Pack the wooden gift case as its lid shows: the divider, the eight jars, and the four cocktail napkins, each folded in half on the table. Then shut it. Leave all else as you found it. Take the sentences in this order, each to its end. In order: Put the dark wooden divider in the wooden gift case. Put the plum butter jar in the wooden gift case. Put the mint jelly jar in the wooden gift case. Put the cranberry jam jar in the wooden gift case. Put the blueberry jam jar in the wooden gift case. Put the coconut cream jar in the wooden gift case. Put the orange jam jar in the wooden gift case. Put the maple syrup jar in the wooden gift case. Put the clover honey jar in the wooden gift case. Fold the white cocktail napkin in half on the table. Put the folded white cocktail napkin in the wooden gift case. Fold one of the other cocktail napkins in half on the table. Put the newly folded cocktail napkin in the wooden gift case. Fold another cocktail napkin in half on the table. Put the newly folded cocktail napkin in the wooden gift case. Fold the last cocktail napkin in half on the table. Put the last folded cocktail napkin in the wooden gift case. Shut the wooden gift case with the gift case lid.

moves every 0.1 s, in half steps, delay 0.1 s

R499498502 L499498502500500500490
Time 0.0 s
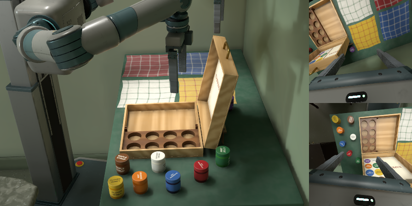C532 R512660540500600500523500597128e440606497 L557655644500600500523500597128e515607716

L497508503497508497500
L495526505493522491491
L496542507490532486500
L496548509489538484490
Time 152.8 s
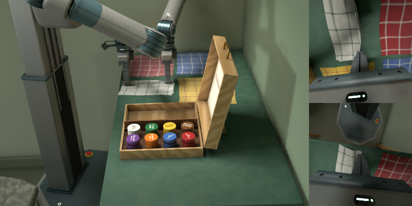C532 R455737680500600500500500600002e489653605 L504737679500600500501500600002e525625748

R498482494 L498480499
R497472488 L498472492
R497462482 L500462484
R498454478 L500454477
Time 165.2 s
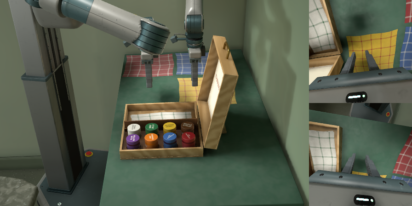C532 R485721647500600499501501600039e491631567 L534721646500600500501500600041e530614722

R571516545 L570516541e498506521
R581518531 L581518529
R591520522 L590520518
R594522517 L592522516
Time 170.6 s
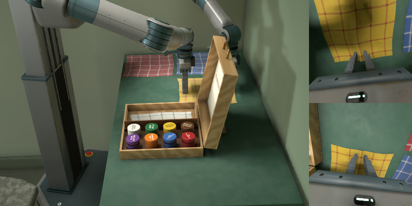C532 R523739659500600500501500600022e494637586 L572738658500600500501500600022e527629717

R498502499500500500496 L496502501500500500496
hold
R498502499500500500497 L498502501500500500496
hold
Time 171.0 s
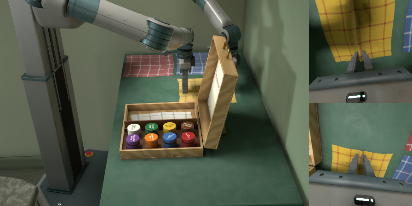C532 R523739659500600500501500600016e494637587 L572738658500600500501500600015e527629717

R498502499500500500496 L498502499500500500496
hold
hold
R498502499500500500495 L496502501500500500496
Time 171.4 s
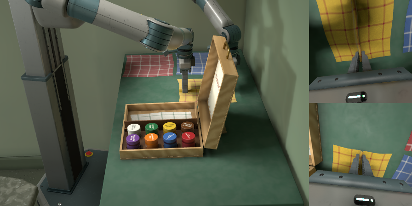C532 R523739659500600500501500600012e494637587 L572738658500600500501500600011e527629717

hold
hold
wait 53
R498494499 L496494501
R498484499 L496486501
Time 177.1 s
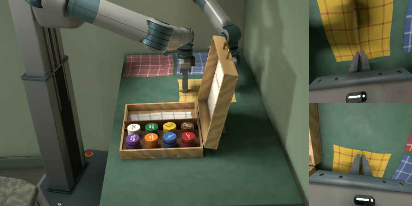C532 R523739659500600500500500600009e494637586 L572738658500600500501500600008e527629717

R498476501 L498478501
R498472501 L498472499
R496468495 L496466495
R497464488 L497464488
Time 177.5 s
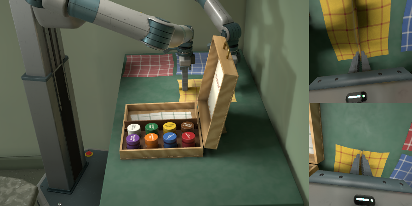C532 R523735659500600500501500600009e495636586 L572735658500600500501500600008e527627719

R498460484 L498460486
R499460482 L498460484
R498460484 L498458484
R498460484 L498458484e504478486
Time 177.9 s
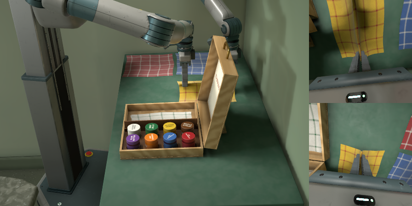C532 R523728656500600500501500600009e496632582 L572729655500600500501500600008e528623719

R498460484 L498458484e504476486
R497460482 L498458484
R497458482 L495458483
R497456482 L497456482
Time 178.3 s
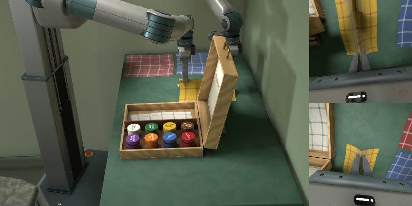C532 R523722654500600500501500600009e496627579 L572722653500600500501500600008e529618718

R497456482 L497454480
R498454480 L497454480
R497454480 L497454480
R499456482 L497458482
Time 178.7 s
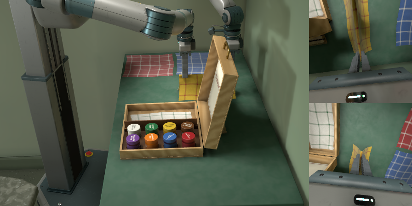C532 R523714650500600500501500600009e496622574 L572714649500600500501500600008e530614717

R497470488 L497470488
hold
hold
hold
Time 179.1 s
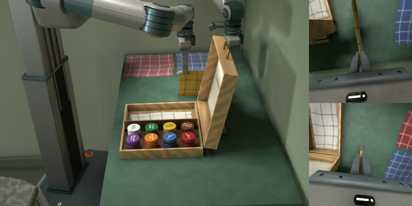C532 R523709649500600500501500600009e496619572 L572710647500600500501500600008e530611716

hold
R498498499
hold
hold
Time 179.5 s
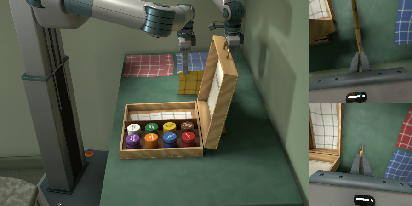C532 R523709648500600500501500600009e496618572 L572710647500600500501500600008e530611716

hold
hold
hold
hold
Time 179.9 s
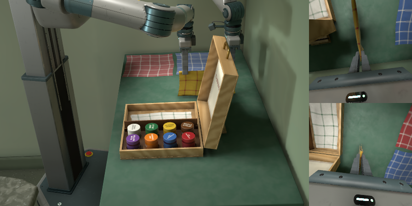C532 R523709648500600500501500600009e496618571 L572710647500600500501500600008e530611716

hold
hold
hold
hold
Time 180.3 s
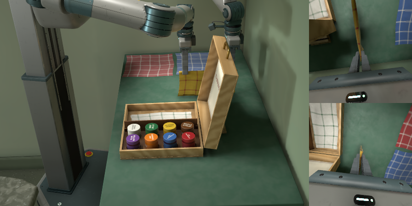C532 R523709648500600500501500600009e496618571 L572710647500600500501500600008e530611716

hold
hold
hold
hold
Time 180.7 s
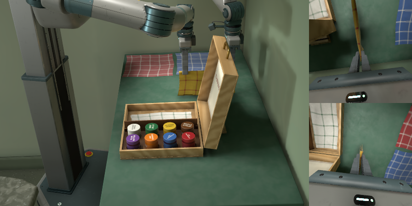C532 R523709648500600500501500600009e496618571 L572710647500600500501500600008e530611716

hold
hold
hold
hold
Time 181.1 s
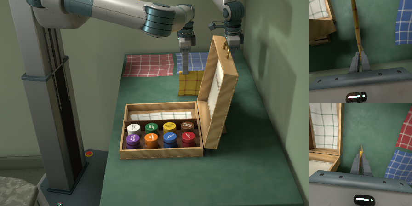C532 R523709648500600500501500600009e496618571 L572710647500600500501500600008e530611716

hold
hold
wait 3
R498500509 L496500509
R499502519 L497502519
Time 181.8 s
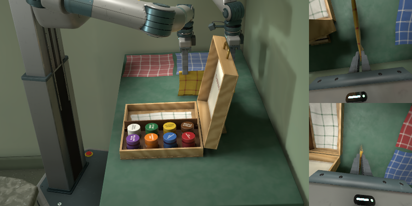C532 R523709648500600500501500600009e496618571 L572710647500600500501500600008e530611716

R497504528 L497504528e500502516
R498504530 L498504530e500500516
R498504530 L498502530
R497504528 L498502530
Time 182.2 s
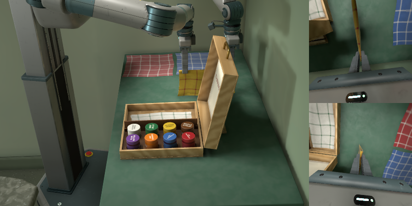C532 R523710653500600500501500600009e497619575 L572711652500600500501500600008e530611719

R498506530 L497506528
R498508530 L496508530
R498510532 L497510532
R497510534 L497510534
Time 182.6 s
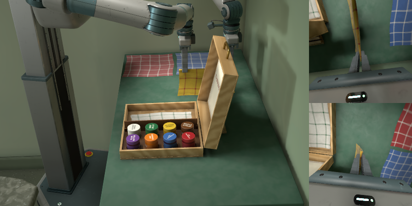C532 R523712658500600500501500600009e498621580 L572712657500600500501500600008e530611724

R497510534 L497510534
R497512534 L498510532
R498518532 L498516532
R498524532 L499522534
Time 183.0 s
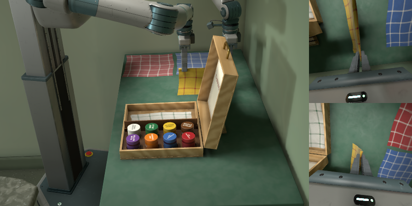C532 R523714664500600500501500600009e499623586 L572714663500600500501500600008e530612729

R497528534 L497528534e496514516
R497528534 L498530536
R497528534 L497528534
R499528534 L497528534
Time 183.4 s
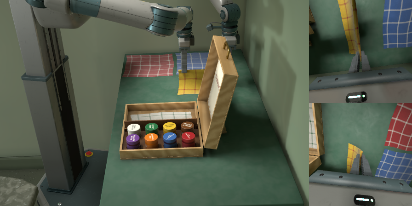C532 R523719670499600500501500600009e499626592 L572719669500600500501500600008e529614733

R498528536 L497528534
R499528534 L497528534
R498526530 L496526530
R496524524 L496524524
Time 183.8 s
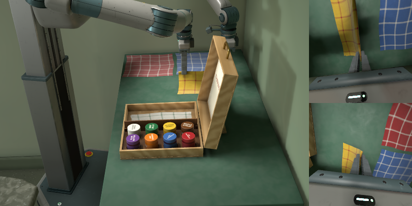C532 R523725677499600500501500600009e499630599 L572725676500600500501500600008e528617737

R497522519 L498522521
R499522519 L500522521
R497522519 L498522521
R498522521 L497522519
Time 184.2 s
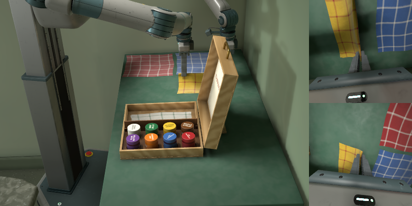C532 R523729681499600500501500600009e498633604 L572729680500600500501500600008e528620740

R497522519 L497520519
R498520521 L497520519
R497520518 L497520518
R498518515 L498518515e497512497
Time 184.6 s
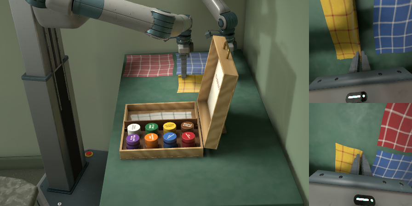C532 R523733685499600500501500600009e497636609 L572733683500600500501500600008e527622742

R498518515 L498516515e499510496
R497516513 L497514513
R496512509 L497510511
L497504505
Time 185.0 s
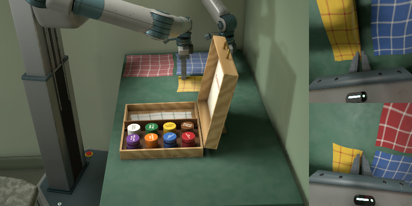C532 R523737687499600500501500600009e495638613 L572737686500600500501500600008e526624742

hold
hold
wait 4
L497496497
hold
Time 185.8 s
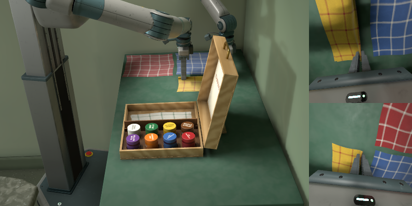C532 R523737688500600500501500600009e495639613 L572737686500600500501500600008e526624743

hold
hold
R498498501 L499498502
R499498502500500500507 L497498505500500500508
R497498505 L498498507
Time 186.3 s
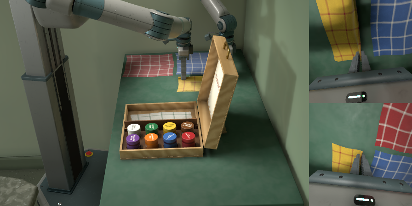C532 R523737688500600500501500600009e495639613 L572737686500600500501500600008e526624742

R498498507500500500508 L498496507500500500507
R498498507 L497496505
R497498505 L497496505
R497496505 L498496507
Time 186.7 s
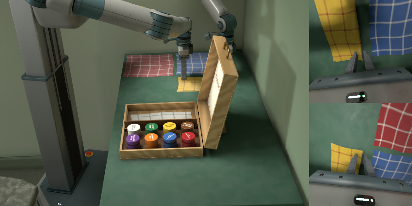C532 R523737689499600500500500600024e495639615 L572737688500600500501500600024e526624744

R498492507 L498492507
R499486504 L497486505
R498478501499500498503 L496478499500500500503
R497474497 L497474497
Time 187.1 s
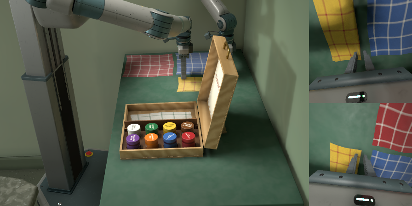C532 R523736690500600500501500600024e495639616 L572736689500600500501500600024e526623745

R496474495 L497472497
R496482495
hold
L498496499
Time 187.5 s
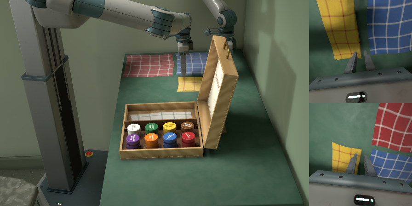C532 R523733690500600499501501600027e496636615 L572732689500600500501500600027e526621746

hold
hold
R497506497 L497506497
R498514494 L496514495500500500497
R498522492 L496522495
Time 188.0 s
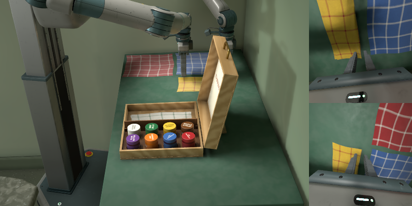C532 R523733690500600499501501600027e496636614 L572733688500600500501500600027e526621746

R498522492 L498522494
R496520495 L499518496
R497514497 L497512497
R498510499 L498508499
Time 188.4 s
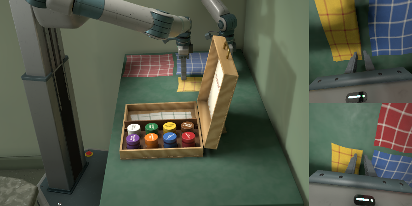C532 R523737689500600499501501600027e495639615 L572737688499600500501500600024e526624744

R498506499502500499495 L498508499501500498497
R497504497 L497504497
R498500494500500500497 L496500495
R498500494 L498500494500500500500
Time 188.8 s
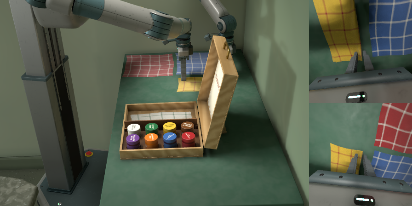C532 R523738689500600500501500600018e495640614 L572738688500600500501500600021e526625743

R498500494500500500497 L498500492500500500494
R498500492
R498500492500500500497 L498500492500500500497
R500500492 L498500492
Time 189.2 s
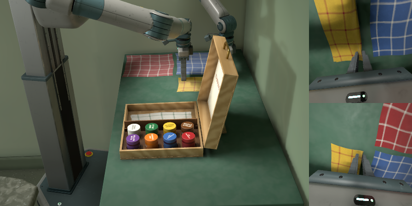C532 R523738688500600500501500600013e495640614 L572738687500600500501500600012e526625743

R498500492500500500497 L497500490500500500497
R499500490 L497500490e502500485
R497500490500500500497 L497500488500500500497
R497500488 L496500487
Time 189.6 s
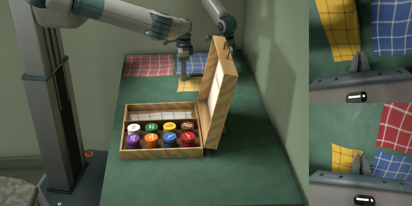C532 R523738687500600500501500600003e495640613 L572738686500600500501500600003e526625742

R497500490500500500495 L493506490
R497500488 L493504490
R497500490 L493502491
L493502491
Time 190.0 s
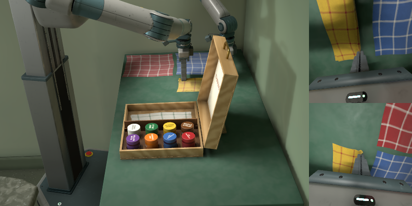C532 R523738686500600500501500600002e495639612 L572738684500600500501500600002e526625740

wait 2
L497500497
hold
R496498495
R498494492 L497496497
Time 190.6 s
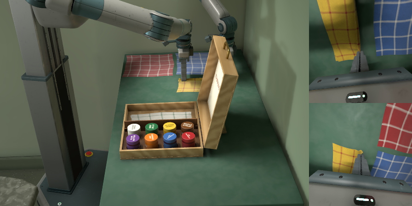C532 R523738685500600500501500600002e495639611 L572738684500600500501500600002e526625740

R498488492 L497490497
R498484494 L497486497
R496482495 L498482499
R496482495 L498482499
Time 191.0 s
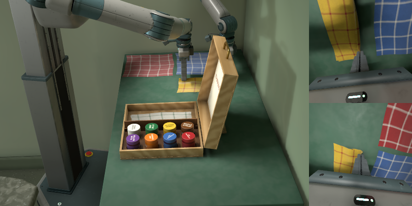C532 R523737684500600500501500600002e496638610 L572737683500600500501500600002e526624740

R496480495 L497480497
R497472488 L495470491
R495462483 L496460485
R495454476 L494452479
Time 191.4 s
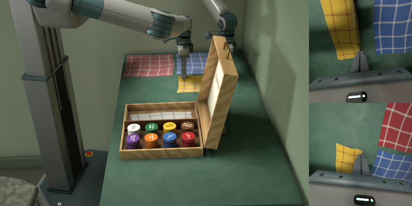C532 R523733683500600500501500600002e496636608 L572733683500600500501500600002e527622741

R493452475 L493452475
R495450474 L495450474
R494452477 L495450474e508472485
R491452475 L491452475
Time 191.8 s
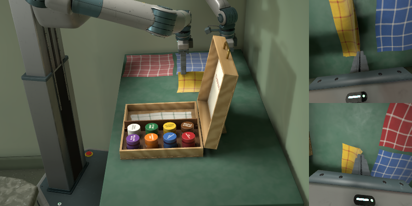C532 R523725679500600500501500600002e498631603 L571725679500600500501500600002e528618741

R488454472 L488452472
R485454469 L486454471
R485454469 L485452469
R485454469 L485454469
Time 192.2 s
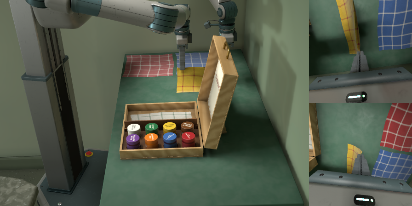C532 R521717674500600500501500600002e500626597 L570717674500600500501500600002e529613739

R485454469 L485454469
R485454469 L485454469
R483458467 L481456470
R469466463 L468466465e503478482
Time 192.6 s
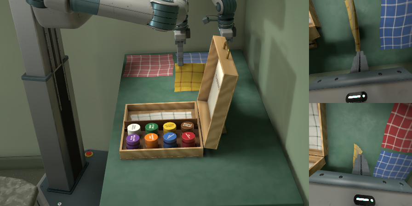C532 R519709669500600500501500600002e500621590 L568709669500600500501500600002e530608738

R449480460 L449478460
R438486455 L438488455
R433490454 L433490454
R433490454 L433490454
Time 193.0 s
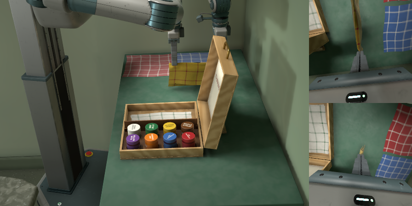C532 R511706662500600500501500600002e499618582 L559706662500600500501500600002e530605735

R433492454 L434490456
R433492454 L433490454e503496468
R433492454 L434490456e503494466
R431494455 L432492457e502498464
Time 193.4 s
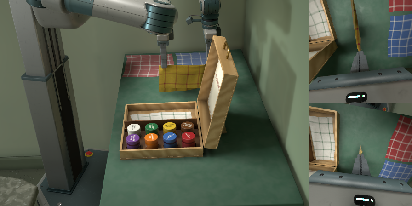C532 R499704654500600500501500600002e497617573 L548704654500600500501500600002e531604731

R428496458 L427496456e502500462
R426500458 L426500456
R426500458 L426500458
R428500458 L428498458
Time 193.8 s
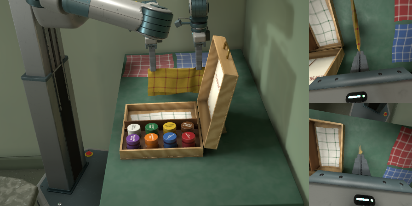C532 R487704647500600500501500600002e494618566 L536704646500600500501500600002e531603725

R430500457 L428498458
R442502456 L440500457
R454504453 L456504452
R464504452 L466506451e496512447
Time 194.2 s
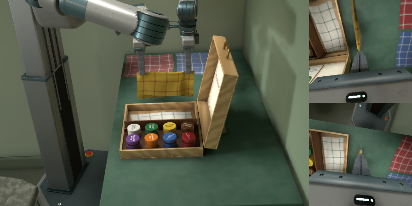C532 R476704639500600500501500600002e490620559 L525704639500600500501500600002e531604718

R470506452 L470506452e495506445
R479506454 L479506456
R489508460 L489506460
R496506462 L496506462498500501500
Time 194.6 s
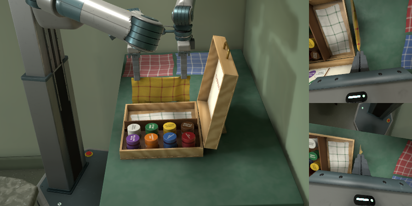C532 R472705631500600500501500600002e486621550 L520706630500600500501500600002e530605709

R498506463 L498506463
R498506463 L498506463
R499508465 L498508463
R498514463 L496512464
